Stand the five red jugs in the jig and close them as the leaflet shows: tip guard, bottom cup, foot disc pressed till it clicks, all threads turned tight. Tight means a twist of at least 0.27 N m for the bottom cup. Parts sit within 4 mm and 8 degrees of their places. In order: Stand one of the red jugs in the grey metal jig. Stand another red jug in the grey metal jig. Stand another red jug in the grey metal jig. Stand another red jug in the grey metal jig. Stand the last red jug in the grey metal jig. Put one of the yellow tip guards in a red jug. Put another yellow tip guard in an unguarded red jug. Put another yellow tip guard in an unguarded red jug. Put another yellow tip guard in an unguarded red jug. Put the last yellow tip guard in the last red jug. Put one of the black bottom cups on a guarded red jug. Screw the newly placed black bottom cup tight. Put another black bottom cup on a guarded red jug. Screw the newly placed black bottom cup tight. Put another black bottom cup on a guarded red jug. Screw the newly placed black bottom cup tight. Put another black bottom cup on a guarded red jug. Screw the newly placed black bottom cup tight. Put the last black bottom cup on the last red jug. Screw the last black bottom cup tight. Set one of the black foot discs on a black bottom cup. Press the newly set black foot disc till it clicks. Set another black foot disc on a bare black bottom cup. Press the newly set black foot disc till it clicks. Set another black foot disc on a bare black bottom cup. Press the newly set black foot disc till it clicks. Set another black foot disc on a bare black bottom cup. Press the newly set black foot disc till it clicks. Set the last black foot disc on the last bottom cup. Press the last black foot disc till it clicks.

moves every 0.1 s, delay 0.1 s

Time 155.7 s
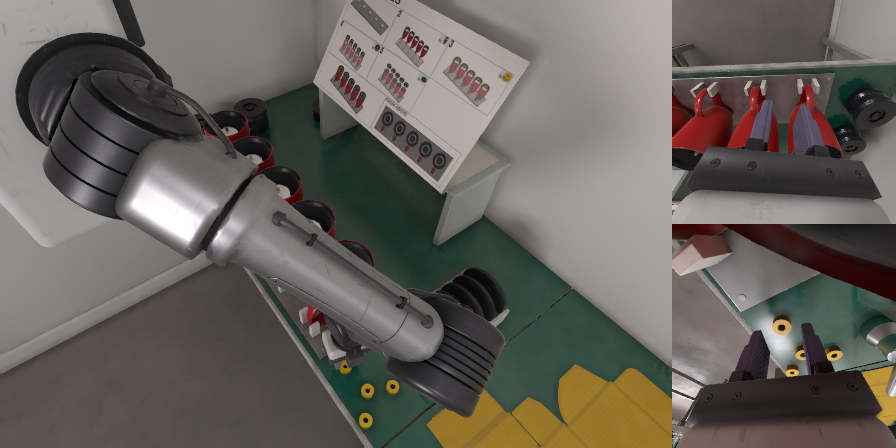C551 R506722336500600500594500535042e529609295 L397674453500600500461500592028e347581498

R498522496e493514508
R498518497e493512506
R499512499500500500460e496508505
R500506500500500500460
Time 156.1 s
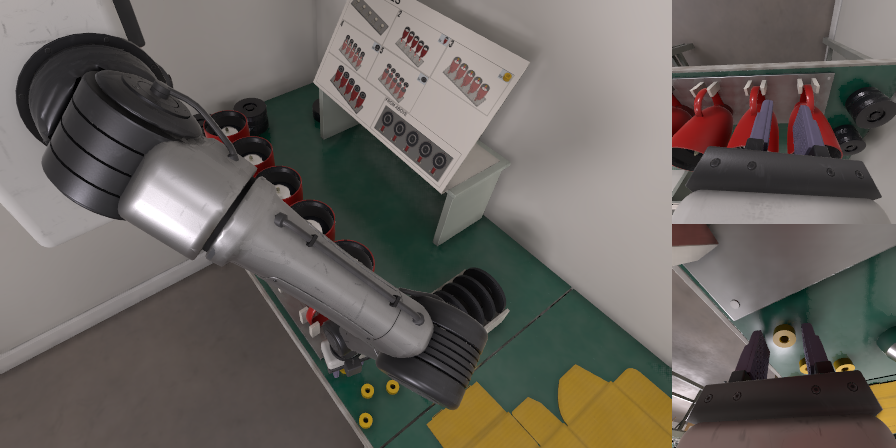C551 R505730334500600500594500535042e527614297 L397674453500600500461500592028e348581498

R501502500500500499460
hold
R500499500500500500460
hold
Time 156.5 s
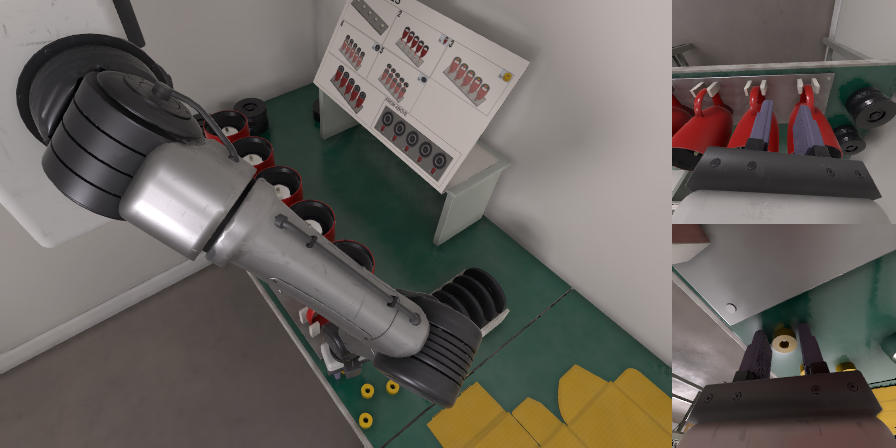C551 R505731334500600500594500535028e527615297 L397674453500600500461500592028e348581498

hold
hold
hold
R501494500
R501485501
